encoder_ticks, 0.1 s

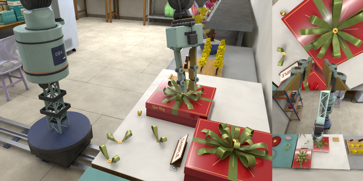R joints 13 56 77 -14 34 42, 1016 -269 173, 21 -19 -96, 69 72 1, 32. Torso joints 227. Base. Camera 1130 -1101 600, -34 81 -48, 93 38 -1
2193,2683,2921,1889,2437,2521,32,227,0,0,2048

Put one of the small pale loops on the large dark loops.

2215,2676,2943,1833,2435,2652,72,227,0,0,2048
